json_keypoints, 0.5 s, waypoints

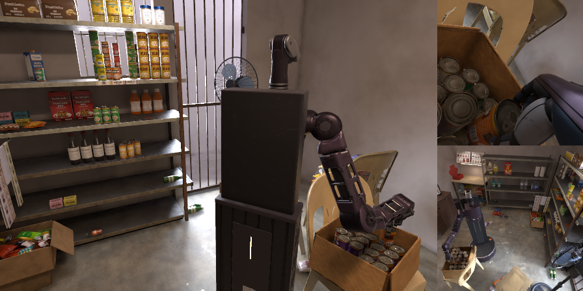R 336 -433 672, 0 -1 -100, 100 -5 0, 29, tips 13 11 105, 11 68 105, 5 37 56, -8 34 50, -18 33 45. Base. Camera -818 -234 1348, 84 45 -30, 47 -88 -1
{"arm": {"points": [336.8, -432.0, 791.5, 311.7, -431.6, 671.6, 361.0, -433.9, 671.5], "thumb": [12.8, 10.5, 104.8], "index": [10.8, 68.4, 105.2], "middle": [5.0, 36.7, 56.2], "ring": [-8.4, 33.7, 50.3], "little": [-17.8, 33.5, 45.2]}, "base": [0.0, 0.0, 0.000]}

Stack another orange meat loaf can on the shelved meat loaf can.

{"arm": {"points": [336.9, -431.7, 833.8, 319.0, -431.2, 713.9, 353.7, -432.8, 713.8], "thumb": [13.8, 41.5, 96.8], "index": [15.6, 37.7, 97.5], "middle": [5.0, 37.2, 53.8], "ring": [-8.3, 34.2, 48.1], "little": [-18.0, 34.4, 43.2]}, "base": [-0.1, -0.1, 0.000]}
